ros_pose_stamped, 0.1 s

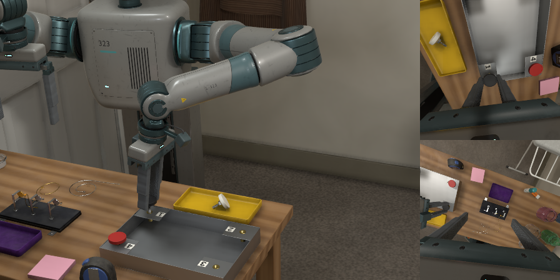R 602 -52 292, 0 0 -100, 0 -100 0, 128. L 557 204 75, -2 -16 -99, 98 -21 2, 39. Camera 1881 756 904, -86 -26 -43, -26 96 -5
right_pose: {position: {x: 0.6020, y: -0.0517, z: 0.2922}, orientation: {x: 1.000, y: -0.001, z: -0.001, w: 0.001}}
right_gripper: {position: 0.1280}
left_pose: {position: {x: 0.5570, y: 0.2043, z: 0.0749}, orientation: {x: 0.774, y: 0.628, z: -0.057, w: 0.057}}
left_gripper: {position: 0.0388}

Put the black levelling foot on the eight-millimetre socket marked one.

right_pose: {position: {x: 0.6020, y: -0.0518, z: 0.2924}, orientation: {x: 1.000, y: -0.001, z: -0.001, w: 0.001}}
left_pose: {position: {x: 0.5571, y: 0.2036, z: 0.0738}, orientation: {x: 0.880, y: 0.469, z: -0.067, w: 0.045}}
left_gripper: {position: 0.0349}
